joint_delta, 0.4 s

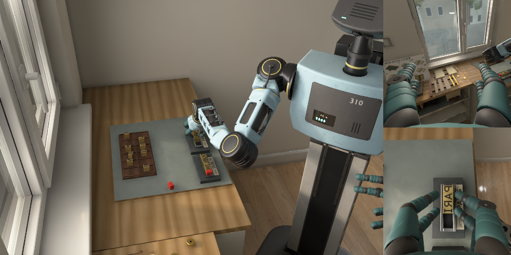R joints 58 -6 117 128 -49 -59 95, 35 -554 69, -36 -35 -86, -70 71 0, 27, tips 19 -22 131, 19 22 131, -19 22 131, -19 -22 131. L joints -4 19 22 139 -86 75 -136, 406 152 378, 47 -88 -7, -88 -46 -14, 112, tips 19 66 131, 19 -66 131, -19 -66 131, -19 66 131. Torso joints 703. Base. Camera 1164 156 1039, -68 -44 -58, -54 84 0

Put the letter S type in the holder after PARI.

R511547401460460409372501t500500499i500500500m500500500r500500500 L500500499500499500500500 B500500500
